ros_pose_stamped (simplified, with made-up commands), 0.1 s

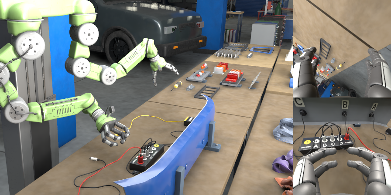R 435 -71 77, 84 -25 -48, -22 -97 12, 23, tips 18 -20 130, 18 20 130, -18 19 131, -18 -20 131. L 351 663 178, 28 50 -82, -80 -35 -49, 126, tips 18 74 147, 18 -74 147, -18 -74 147, -18 74 147. Base. Camera 1043 -1250 705, -37 88 -31, 92 40 2
right_pose: {position: {x: 0.4350, y: -0.0713, z: 0.0765}, orientation: {x: 0.856, y: -0.068, z: 0.501, w: 0.108}}
right_gripper: {position: 0.0232}
right_thumb: {thumb_x: 0.0182, thumb_y: -0.0195, thumb_z: 0.1303}
right_index: {index_x: 0.0184, index_y: 0.0197, index_z: 0.1304}
right_middle: {middle_x: -0.0184, middle_y: 0.0195, middle_z: 0.1306}
right_ring: {ring_x: -0.0184, ring_y: -0.0198, ring_z: 0.1309}
left_pose: {position: {x: 0.3507, y: 0.6635, z: 0.1777}, orientation: {x: -0.822, y: 0.484, z: 0.004, w: 0.300}}
left_gripper: {position: 0.1261}
left_thumb: {thumb_x: 0.0184, thumb_y: 0.0740, thumb_z: 0.1466}
left_index: {index_x: 0.0184, index_y: -0.0741, index_z: 0.1465}
left_middle: {middle_x: -0.0184, middle_y: -0.0741, middle_z: 0.1465}
left_ring: {ring_x: -0.0184, ring_y: 0.0741, ring_z: 0.1465}
base: {forward: 0.0000, left: 0.0000, turn_left: 0.000}

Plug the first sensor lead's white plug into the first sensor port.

right_pose: {position: {x: 0.4010, y: -0.1014, z: 0.0750}, orientation: {x: 0.908, y: -0.019, z: 0.409, w: 0.083}}
right_thumb: {thumb_x: 0.0181, thumb_y: -0.0199, thumb_z: 0.1303}
right_index: {index_x: 0.0184, index_y: 0.0203, index_z: 0.1301}
right_middle: {middle_x: -0.0184, middle_y: 0.0193, middle_z: 0.1307}
right_ring: {ring_x: -0.0184, ring_y: -0.0202, ring_z: 0.1311}
left_pose: {position: {x: 0.3506, y: 0.6634, z: 0.1778}, orientation: {x: -0.822, y: 0.484, z: 0.004, w: 0.300}}
